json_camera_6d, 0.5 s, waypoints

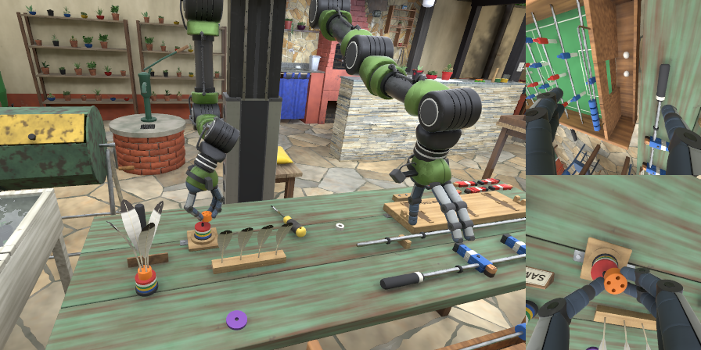R -165 113 873, 0 89 46, 78 -29 55, 18, tips 0 -17 143, 12 17 146, -12 19 146. L 352 103 618, 14 99 5, -12 -3 99, 126, tips 0 75 145, 12 -74 147, -12 -74 147. Base. Camera 571, 6 -90 -42
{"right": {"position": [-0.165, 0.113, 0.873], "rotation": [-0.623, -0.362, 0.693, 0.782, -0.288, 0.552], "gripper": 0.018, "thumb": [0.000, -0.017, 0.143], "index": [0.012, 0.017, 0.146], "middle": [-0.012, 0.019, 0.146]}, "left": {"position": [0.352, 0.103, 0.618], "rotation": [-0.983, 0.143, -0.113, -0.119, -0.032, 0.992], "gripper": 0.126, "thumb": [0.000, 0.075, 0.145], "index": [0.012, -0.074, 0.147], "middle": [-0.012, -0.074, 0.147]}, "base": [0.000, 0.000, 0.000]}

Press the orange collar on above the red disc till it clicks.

{"right": {"position": [-0.177, 0.121, 0.866], "rotation": [-0.574, -0.376, 0.727, 0.819, -0.266, 0.509], "gripper": 0.003, "thumb": [0.000, 0.016, 0.124], "index": [0.012, -0.016, 0.128], "middle": [-0.012, -0.012, 0.130]}, "left": {"position": [0.352, 0.103, 0.618], "rotation": [-0.983, 0.144, -0.113, -0.119, -0.032, 0.992], "gripper": 0.126, "thumb": [0.000, 0.075, 0.145], "index": [0.012, -0.074, 0.147], "middle": [-0.012, -0.074, 0.147]}, "base": [0.000, 0.000, 0.000]}
